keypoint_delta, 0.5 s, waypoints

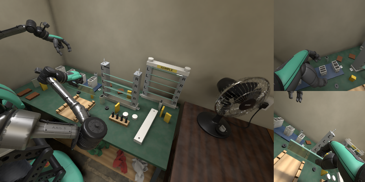R -311 491 637, 13 95 27, 39 -30 87, 0, tips 15 40 125, 24 54 126, 6 55 125, -10 41 57, -22 41 52. L -477 403 904, 42 89 -15, -34 0 -94, 65, tips 15 -6 124, 24 -86 125, 6 -87 125, -10 -41 66, -22 -39 59. Base. Camera 721, 6 62 78, 99 -10 0

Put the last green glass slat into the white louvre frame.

R587456501533469566530458561t503519493i499491497m500493497r500500500l500501499 L498500499502500497504499505t500500500i500499500m500499500r500500500l501500500 B500500500
